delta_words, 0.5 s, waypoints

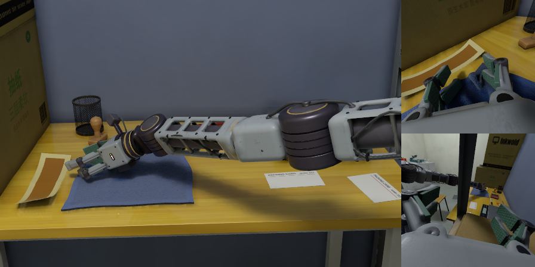R 714 216 1152, -95 17 -25, -22 17 96, 112. L -301 553 1175, -85 43 32, 34 -4 94, 71. Camera 580, -1 38 92, 100 3 0

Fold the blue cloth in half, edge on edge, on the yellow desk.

R left 2 tipaway 0 L left 4 down 10 near 4 tipnear 1 ccw 1 tipleft 1 open 29
